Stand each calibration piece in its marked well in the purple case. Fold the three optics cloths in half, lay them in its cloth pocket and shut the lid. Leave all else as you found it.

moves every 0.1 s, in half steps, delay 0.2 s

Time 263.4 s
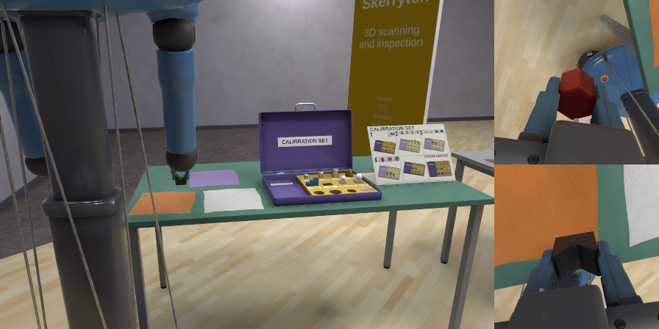C517 R430618597500600500600500507044e448573521 L345618590500600500590500456036e344573512

B500489510
B500492507
B500496504
B500498501
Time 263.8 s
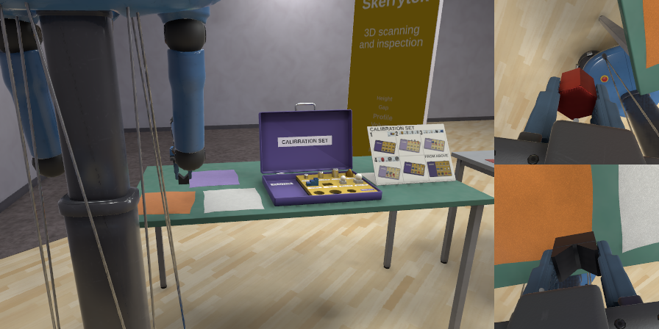C517 R432618599500600500599500511044e453573523 L348618589500600500592500460036e350573510

B500497500
B500492500
B500488500
B501483500
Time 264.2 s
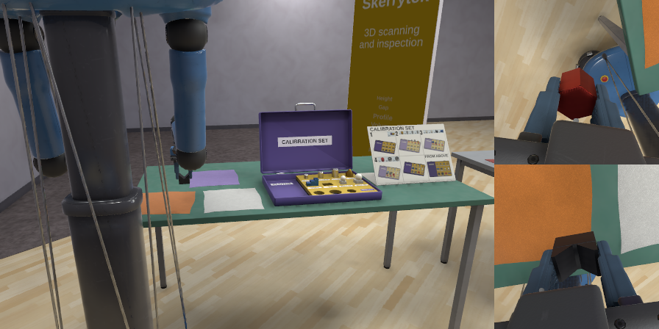C517 R433618600500600500599500512044e455573524 L348618589500600500592500461036e351573510

B502478500
B502474500
B502470500
B502466500
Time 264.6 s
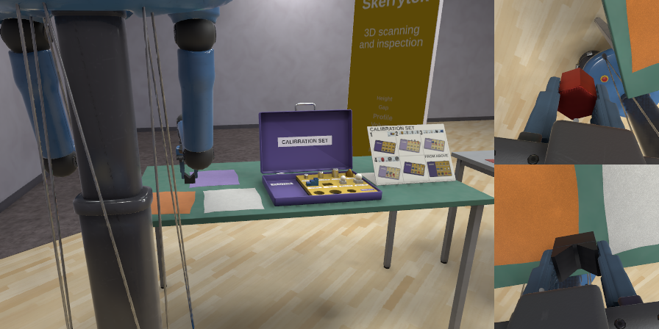C517 R440618601500600500599500512044e462573525 L356618590500600500592500461036e358573511

B502462500
B502459500
B503455500
B503452500
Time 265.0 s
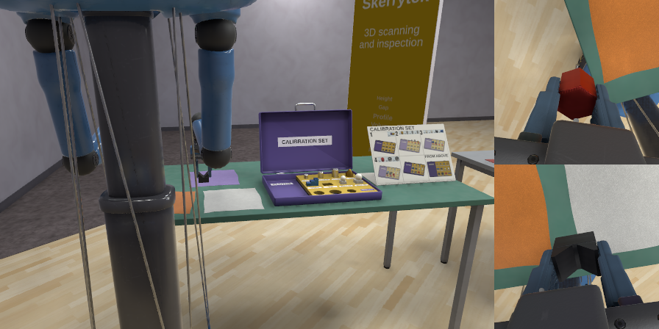C517 R454618604500600500599500512044e476573528 L370618593500600500592500461036e373573514

B503448500
B503446500
B504444500
B504441500
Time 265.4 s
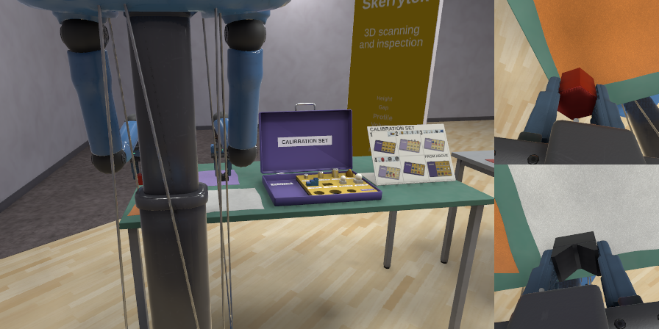C517 R476618608500600500599500512044e498573532 L391618597500600500592500461036e394573518

B503439500
B503438500
B504437500
B504436500
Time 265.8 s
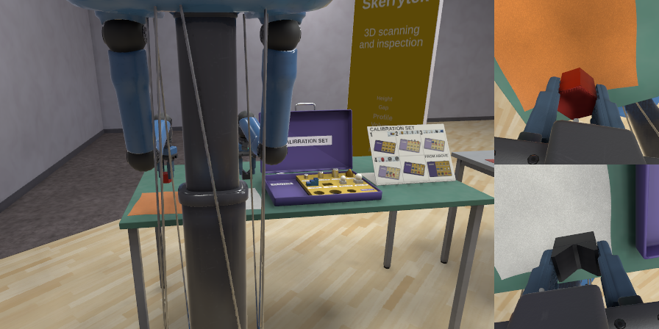C517 R501618613500600500599500512044e523573537 L417618602500600500592500461036e420573523

B504435500
B504435500
B504435500
B504435500
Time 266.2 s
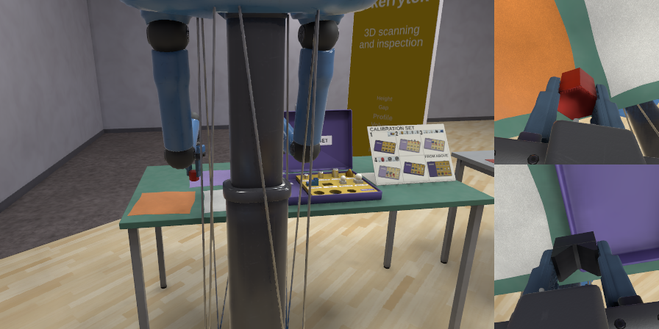C517 R530618618500600500599500512044e552573542 L446618607500600500592500461036e448573528

B504436500
B504437500
B504439501
B504441501
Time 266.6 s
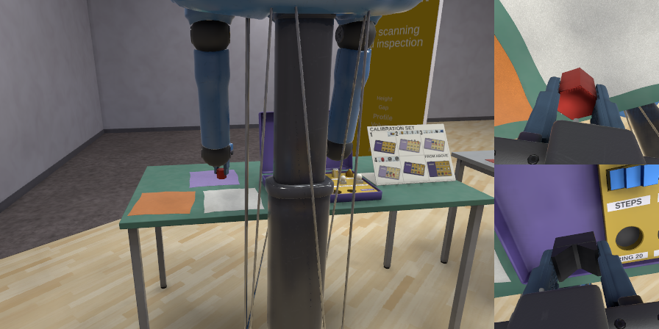C517 R559618624500600500599500512044e580573548 L474618613500600500592500461036e477573534

B504443500
B503445500
B503448500
B503451500
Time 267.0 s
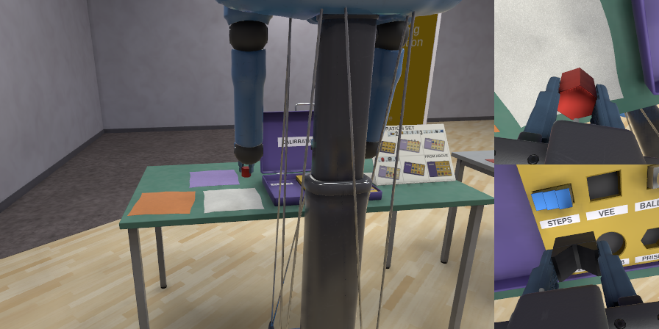C517 R585618629500600500599500512044e606573553 L500618618500600500592500461036e503573539

B503454500
B502457500
B502460500
B502465500
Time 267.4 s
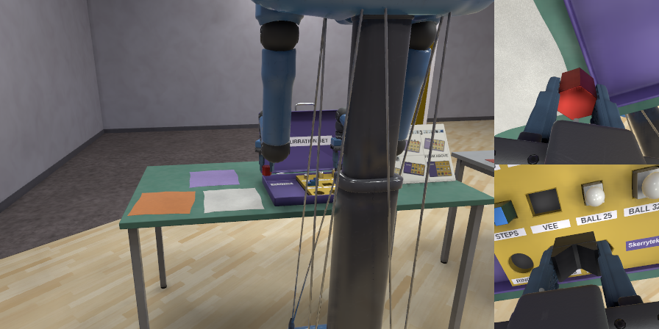C517 R607618633500600500599500512044e628573557 L522618622499600500592501461036e525573543

B502469500
B502473500
B502477500
B501482500
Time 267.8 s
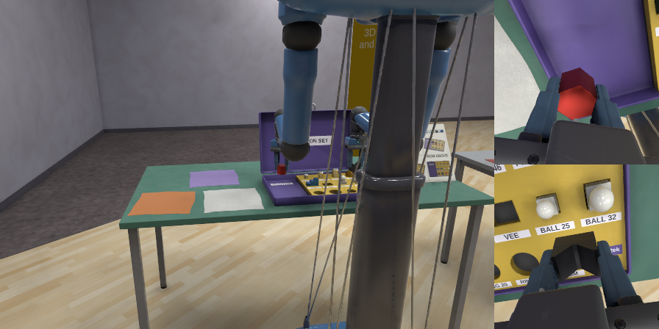C517 R623618636500600500599500512044e644573560 L538618625499600500592501461036e541573546

B501486500
B501491500
B500495500
hold
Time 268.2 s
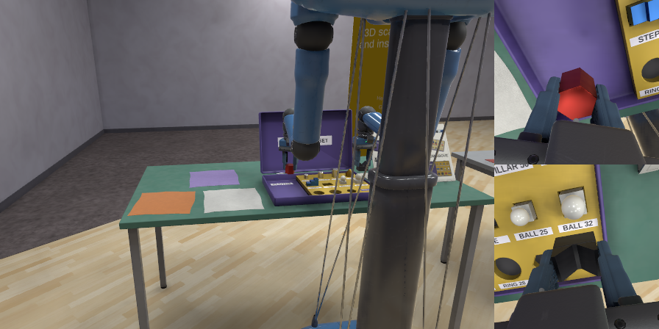C517 R631618638500600500599500512044e652573562 L547618627499600500592500461036e549573548

hold
hold
hold
hold
